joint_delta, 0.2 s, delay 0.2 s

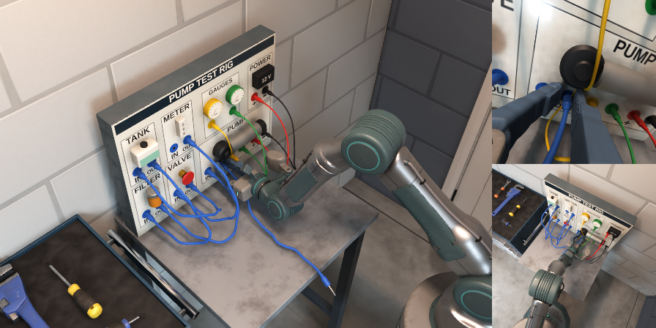R joints -14 46 109 17 -59 170, 776 128 962, 99 0 -11, 1 -100 5, 20. Torso joints 134. Base. Camera -79 804 2057, 53 -47 -71, -66 -75 0

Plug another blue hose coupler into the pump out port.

R513499503449506517499 B499500500
